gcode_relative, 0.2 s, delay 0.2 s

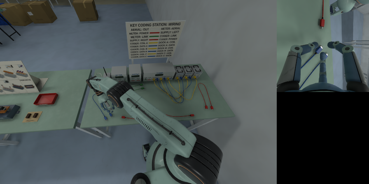R 371 355 66, -61 -31 -73, -71 63 33, 30, tips 0 -23 147, 20 12 147, -19 11 146. Base. Head -11 56. Camera 39 197 767, 54 -11 -83, -19 -98 0

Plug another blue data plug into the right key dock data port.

G91 G1 X-0.5 Y0.9 Z-2.7 A0.0 B0.0 C0.0 S29.8
